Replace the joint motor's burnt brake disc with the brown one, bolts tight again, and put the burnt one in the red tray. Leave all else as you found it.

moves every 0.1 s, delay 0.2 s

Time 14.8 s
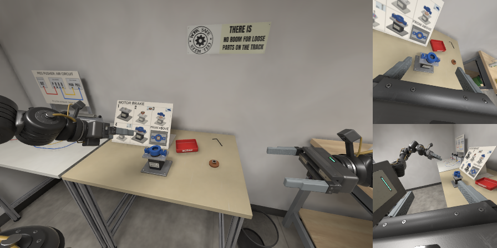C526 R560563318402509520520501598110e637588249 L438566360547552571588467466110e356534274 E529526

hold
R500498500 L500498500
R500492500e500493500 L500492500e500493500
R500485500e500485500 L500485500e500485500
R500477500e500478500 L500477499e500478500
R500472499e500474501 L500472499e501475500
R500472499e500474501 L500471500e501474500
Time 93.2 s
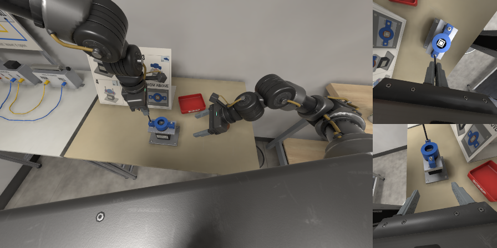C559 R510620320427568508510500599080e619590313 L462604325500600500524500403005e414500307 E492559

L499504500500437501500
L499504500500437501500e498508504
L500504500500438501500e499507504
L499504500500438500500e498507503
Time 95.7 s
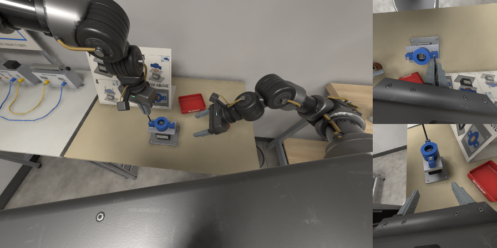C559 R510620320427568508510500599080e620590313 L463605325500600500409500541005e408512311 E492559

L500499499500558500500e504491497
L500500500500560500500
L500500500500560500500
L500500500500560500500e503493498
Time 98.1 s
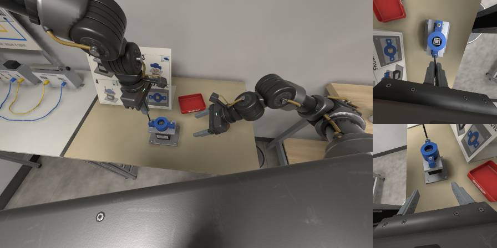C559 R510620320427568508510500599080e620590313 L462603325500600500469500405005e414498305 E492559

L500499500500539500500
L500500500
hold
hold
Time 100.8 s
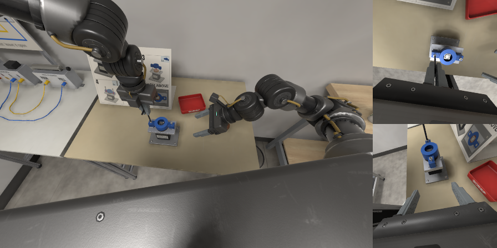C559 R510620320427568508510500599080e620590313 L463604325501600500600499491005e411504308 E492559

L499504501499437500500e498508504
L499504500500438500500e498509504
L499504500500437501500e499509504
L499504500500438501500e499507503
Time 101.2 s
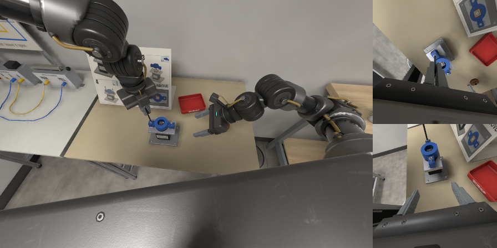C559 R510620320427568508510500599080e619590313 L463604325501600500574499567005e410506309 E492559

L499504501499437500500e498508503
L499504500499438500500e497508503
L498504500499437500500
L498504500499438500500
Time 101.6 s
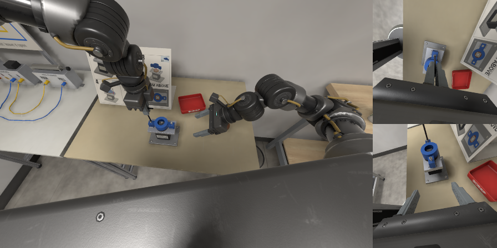C559 R510620320427568508510500599080e619590313 L463604325500600501501499600005e409508310 E492559

L499504500499438500500
L499504500499441500500e498507503
L499504500500460500500
L499504500500482500500
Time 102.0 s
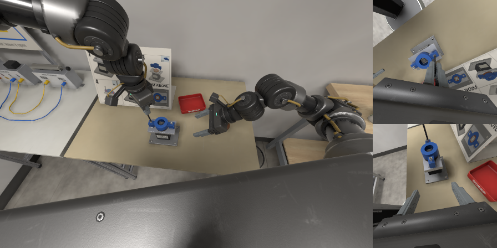C559 R510620320427568508510500599080e619590313 L463604326500600500427500568005e408511311 E492559

hold
hold
L499499500
L499496500499503500500
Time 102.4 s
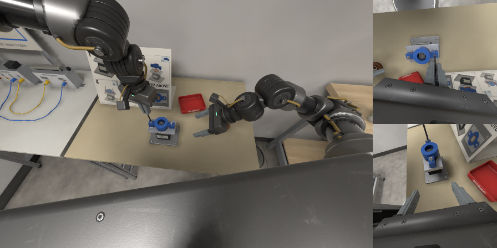C559 R510620320427568508510500599080e619590313 L463604326500600500408500539005e408512311 E492559

L499495500500523500500
L500497499500544500500
L501499499500558500500e503493498
L501500499500561500500
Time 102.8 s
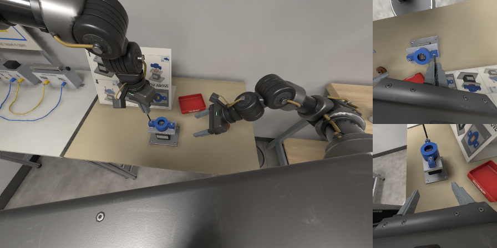C559 R510620320427568508510500599080e620590312 L463603325500600500417500555005e408511310 E492559

L500500500500561500500
L500500499500561500500e502493497
L499500499500561500500
L500499499500562500500
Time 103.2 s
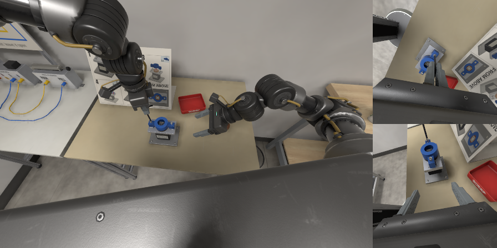C559 R510620320427568508510500599080e620590313 L463603325500600500483500598005e409509310 E492559

L500500499500562500500e503493498
L500500500500562500500
L499500500500562500500
L499500500500561500500e502494497
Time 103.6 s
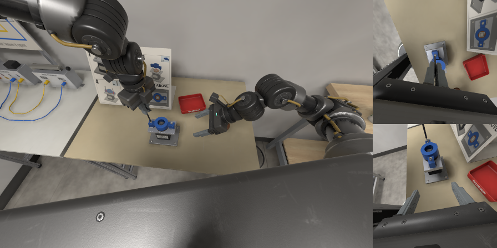C559 R510620320427568508510500599080e620590313 L463603325500600500561500580005e410506309 E492559

L499500500500561500500
L500500499500561500500
L500499500500562499500e502493497
L500499500500562499500
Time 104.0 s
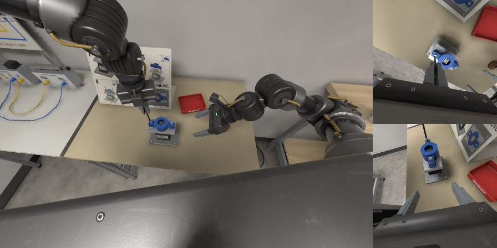C559 R510620320427568508510500599080e620590313 L462603325500600500600500510005e411504308 E492559

L499500500500562500500
L499500500500562500500
L499500500500561500500e504493497
L500500500500561500500
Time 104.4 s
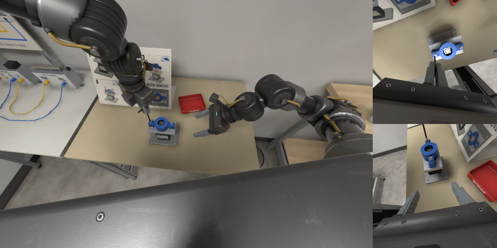C559 R510620320427568508510500599080e620590313 L463603325500600500574500433005e412502307 E492559

L500500500500562500500
L500500500500562500500e504494497
L500499501500562500500
L500499501500562500500
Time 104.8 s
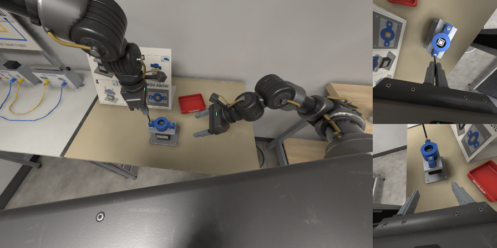C559 R510620320427568508510500599080e620590313 L462603325500600500501500400005e413499306 E492559

L500500500499561500500e505494497
L500500500500558500500
L500500500500538500500
L500500500500517500500
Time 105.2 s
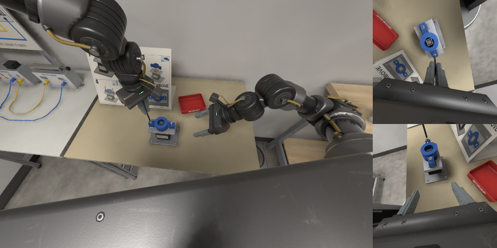C559 R510620320427568508510500599080e620590313 L462603325500600500427500431005e415497305 E492559

L500500500
hold
hold
hold
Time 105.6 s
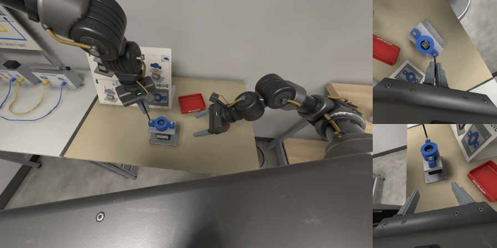C559 R510620320427568508510500599080e620590313 L462603325500600500413500451005e416496304 E492559

hold
L501500499500496500500
L501501499500493500500
L501501499500490500500
L501501500500490500500
L501502500
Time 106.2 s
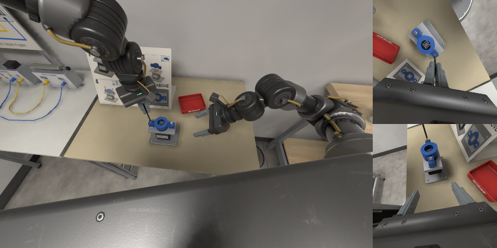C559 R510620320427568508510500599080e620590313 L463603325500600500416500446005e416496305 E492559

L500503500500497500500
L500503500
L500503500
L500503500
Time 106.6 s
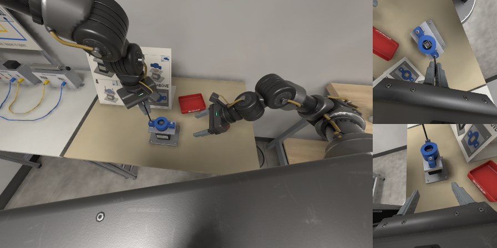C559 R510620320427568508510500599080e620590313 L463604325500600500420500439005e416497305 E492559

L500503500500497500500
L500502500500478500500e500501501
L500501500500457500500
L500501500500443500500
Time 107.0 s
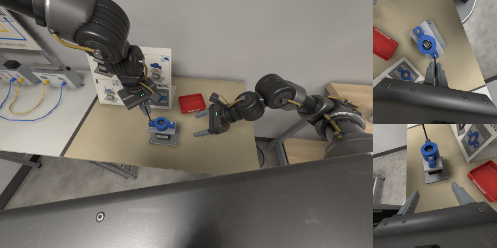C559 R510620320427568508510500599080e620590313 L463605325500600500423500437005e416498306 E492559

L500501500500440500500
L500501500500439500500e495506503
L500501500501440500500
L500501500501440500500
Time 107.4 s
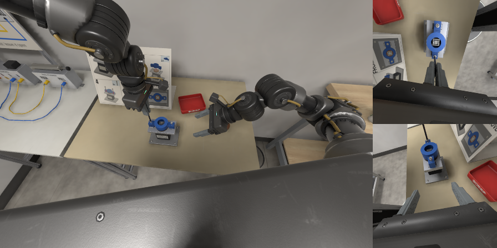C559 R510620320427568508510500599080e620590313 L463605325500600500485500401005e415500307 E492559

L500501500500440500500e495507502
L500501501500439499500
L500501501500439500500
L500501500500440500500e497506503
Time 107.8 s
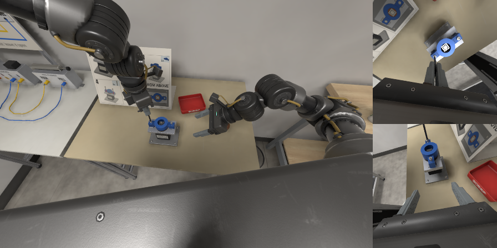C559 R510620320427568508510500599080e620590313 L463605325500600500560500420005e413502308 E492559

L500501500500440500500
L500501500501439500500
L500501500500440500500e497506502
L500501500500440500500
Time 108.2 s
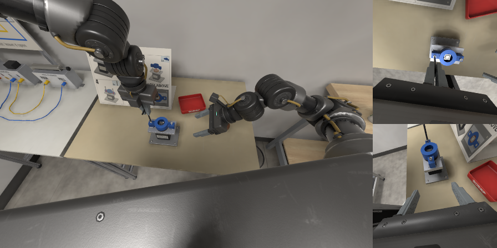C559 R510620320427568508510500599080e620590313 L463605325500600500599500489005e412504308 E492559

L500501500500440500500
L500501500500439500500
L500501500500439500500e496506502
L500501500500440500500
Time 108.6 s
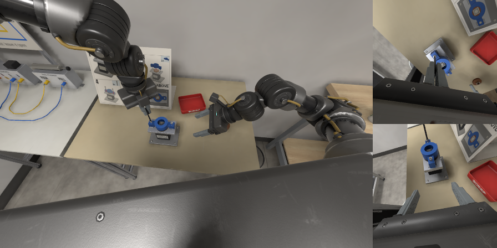C559 R510620320427568508510500599080e620590313 L463605325500600500577500563005e411507309 E492559

L500501499500440500500
L500501499500440500500e496506502
L500501500500440499500
L500501500500440499500
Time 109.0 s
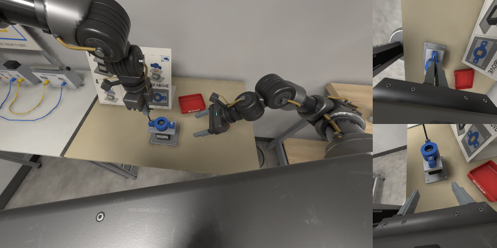C559 R510620320427568508510500599080e620590313 L463605325499600500507500600005e409509310 E492559

L500501500500440500500e497506502
L500501500500440500500
L500501499500443500500
L500501499500462500500
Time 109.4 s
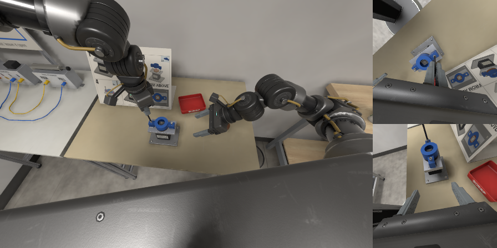C559 R510620320427568508510500599080e620590313 L463605325500600500433500575005e408511311 E492559

L500501500500483500500
L500501500
hold
hold
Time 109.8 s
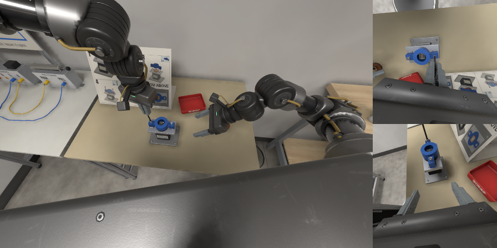C559 R510620320427568508510500599080e620590313 L463605325500600500408500539005e408513311 E492559

L500496500500506500500
L500492500500515499500e500489495
L500492500500533499500e500489495
L499496499500548500500e502492497
L500499499500557500500e503495498
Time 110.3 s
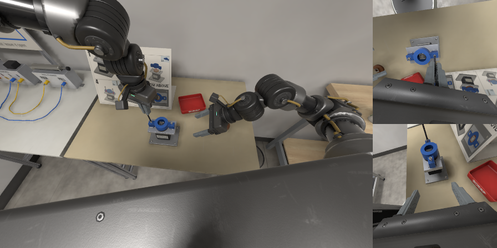C559 R510620320427568508510500599080e620590312 L463603325500600500411500546005e408512311 E492559

L500500500500560500500
L500500501500561500500
L499500501500560500500e503493498
L500500500500560500500
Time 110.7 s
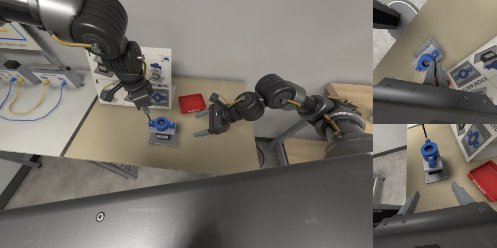C559 R510620320427568508510500599080e620590313 L463602325500600500463500593005e408509310 E492559

L500500500500560500500
L500500500500560500500
L500500501501561500500e503493497
L500500500501561500500
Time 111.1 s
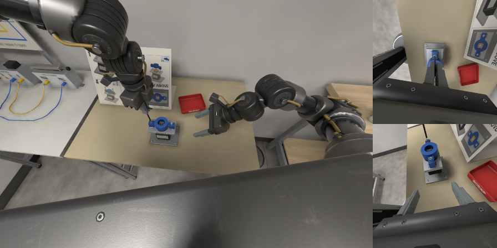C559 R510620320427568508510500599080e620590313 L463603325500600500541500591005e410507309 E492559

L500500499500561500500
L501500499500560500500e503493498
L501500500500560500500
L500500501500560500500
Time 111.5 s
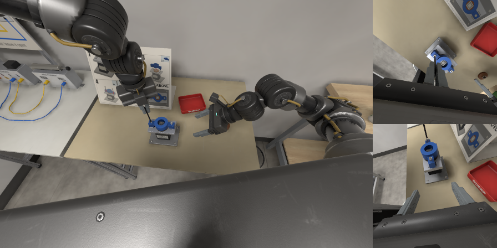C559 R510620320427568508510500599080e620590313 L463603325500600500594500533005e411505308 E492559

L500500500499560500500e503494497
L500500500500560500500
L500499499500561500500
L500499499500561499500e503493497
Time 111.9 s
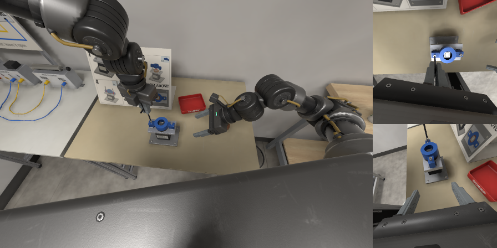C559 R510620320427568508510500599080e620590313 L463603326500600500589500455005e412502307 E492559

L500500499499560500500
L500500500500560500500
L500500500500560500500
L500500500500560500500e504493496
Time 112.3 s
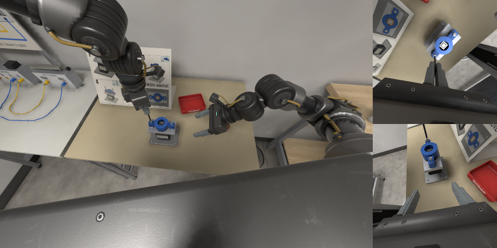C559 R510620320427568508510500599080e620590313 L463603325500600500528500404005e414500306 E492559

L500500499500560500500
L500500499500561500500
L500499500500556500500e505494497
L500500500500538500500
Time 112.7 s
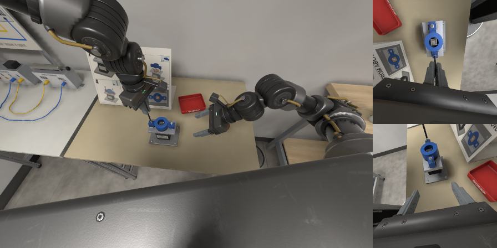C559 R510620320427568508510500599080e620590313 L463603325500600500450500413005e415497305 E492559

L499500500500517500500
hold
hold
hold
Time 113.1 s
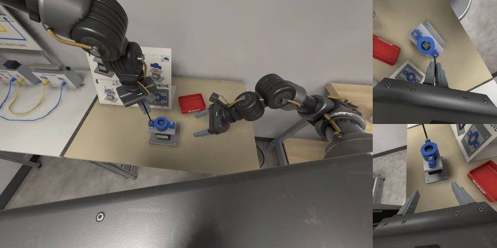C559 R510620320427568508510500599080e620590313 L463603325500600500413500451005e417496304 E492559

L500502500
L501504500
L500505500
L500505500500497500500
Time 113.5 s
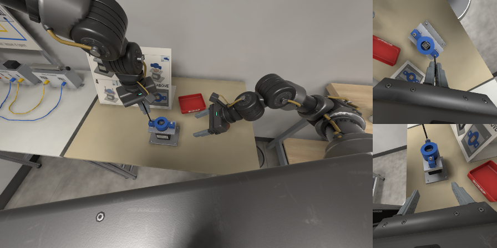C559 R510620320427568508510500599080e620590313 L463603325500600500413500451005e416496305 E492559

L500503500500479500500
L500501500500459500500
L500501500500446500500e496505503
L500501500500442500500
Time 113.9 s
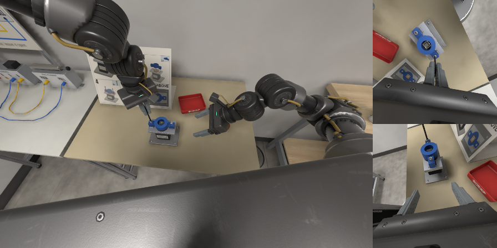C559 R510620320427568508510500599080e620590313 L463605325500600500422500438005e417497306 E492559

L500501500500442500500
L500500500500443500500e496506502
L500500501500443500500
L500500501500442500500
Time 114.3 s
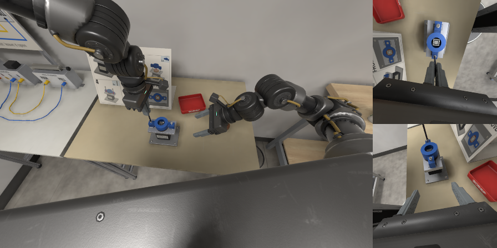C559 R510620320427568508510500599080e620590313 L463605325500600500487500401005e415500307 E492559

L500500500500442500500e496506502
L500500500501442500500
L500500500501443500500
L500500500500443500500e497505502
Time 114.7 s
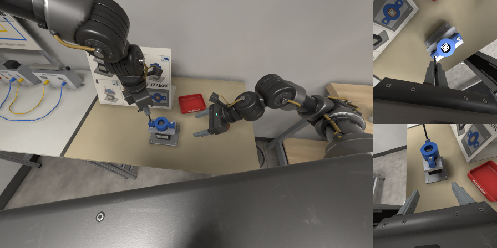C559 R510620320427568508510500599080e620590313 L463605325500600500560500420005e413502308 E492559

L500500500500443500500
L500500500500443500500
L500500500500443500500
L499500500500442500500e497505502
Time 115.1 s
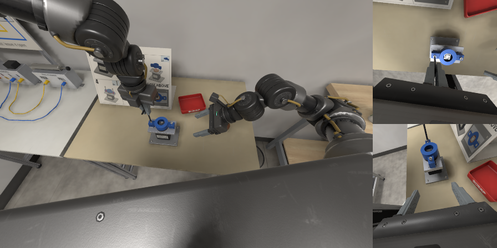C559 R510620320427568508510500599080e620590313 L463605325500600500599500484005e412504308 E492559

L499500500500443500500
L500500500500442500500
L500500500500443500500e498505502
L500500500500442500500
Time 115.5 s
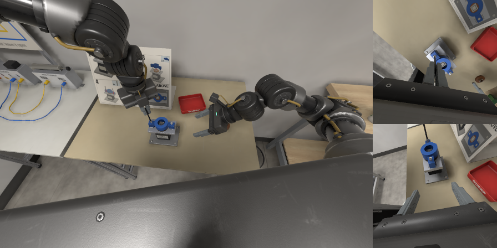C559 R510620320427568508510500599080e620590313 L463605325500600500582500557005e410507309 E492559

L500500499500443500500
L500500499500442500500e498505501
L500500500500442500500
L500500500500443500500
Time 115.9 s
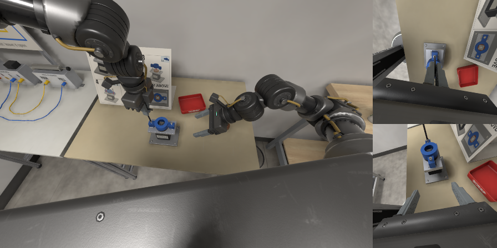C559 R510620320427568508510500599080e620590313 L463605325500600500519500598005e409509310 E492559

L500500499500443500500
L500500499500442500500e498505502
L500500500500443500500
L500499500500446500500
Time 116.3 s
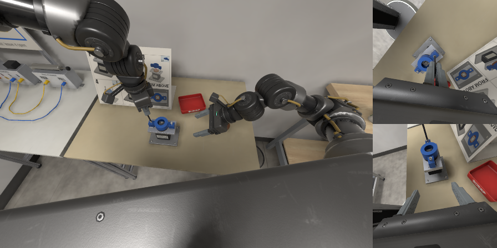C559 R510620320427568508510500599080e620590313 L463605325500600500445500584005e408511311 E492559

L500499500500464500500
L500500500500484500500
hold
hold
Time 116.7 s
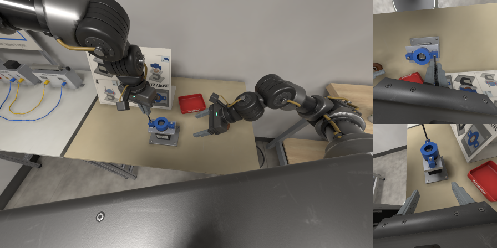C559 R510620320427568508510500599080e620590313 L463605325500600500407500538005e408513311 E492559

L500500500500500500500
L500499500500503500500
L500499500500509500500
L500497500500510500500e501494498
L500494499500507500500
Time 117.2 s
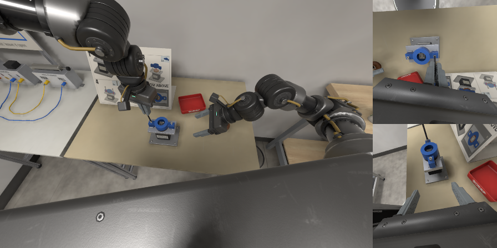C559 R510620320427568508510500599080e620590313 L463605325500600500407500538005e408513311 E492559

R493499500500502499500 L499492499500504499500
R481498501500505498500 L498491500500504499500
R465496503499509496500 L493493501500505496500
R451494504499512495500e431477551 L486496502500506492500
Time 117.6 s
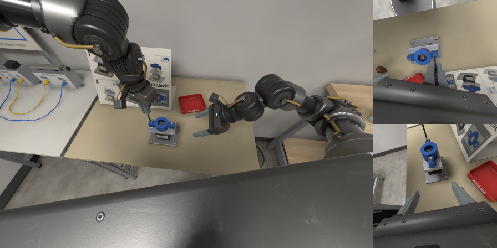C559 R510620320427568508511500599080e618590313 L463603325500600500412500547005e407511311 E492559

R444492504499513494500e419454558 L477499502500506486500
R442492504499514494500e412436553 L470499502501506481500
R448495504499513494500e417439539 L466498501501506478500
R457500504499511495500e430457522 L465496501502506477500
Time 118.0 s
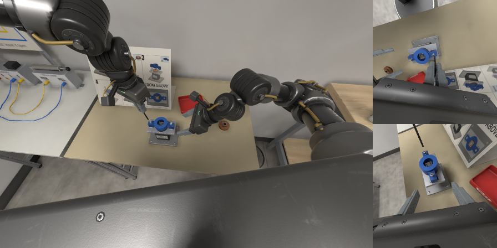C559 R493618321433572517525501597080e594583330 L458601326509600500416508554005e396513306 E492559

R471507504499507497500e455484507 L466495502502506477500
R482513505 L468495503503506478500
R490515505 L472497503502505480500
R493514504 L476499503502504483500
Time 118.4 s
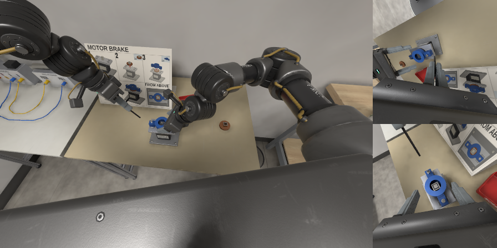C559 R477618323441577525538500592080e569566341 L446600327539592500427531561005e370523291 E492559

R495510502 L482499502502503488500
L490500500501501494500
hold
L501500499500500500500
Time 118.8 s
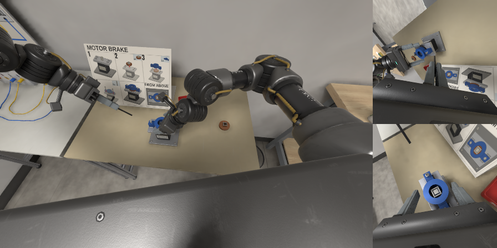C559 R472623324441577525539500592080e566571339 L435599327559581500439545566005e357532277 E492559

hold
hold
L500500500
hold
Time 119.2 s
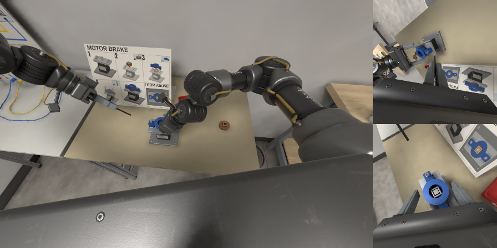C559 R472624324441576525539500592080e566572339 L434599327560580500440545566005e355533276 E492559

hold
R501500500 L502500500
R502500501 L502500500
hold
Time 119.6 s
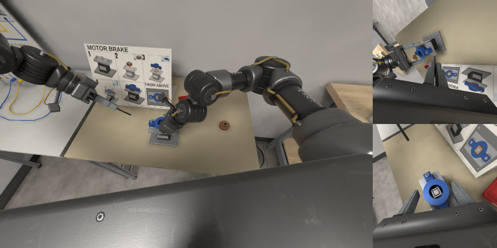C559 R472624324441576525539500592080e566572339 L434599327560580500440545566005e356533276 E492559

hold
hold
R501500500
R502500500500500500460
R502500501500500500460
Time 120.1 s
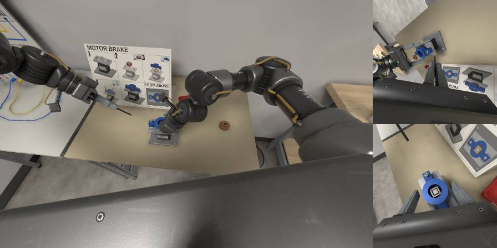C559 R473624324441576525539500592080e567572339 L435599327560580500440545566005e356533276 E492559

R501500500500500500460
R501500500500500500460
R500500500500500500490
R500500500500500500490
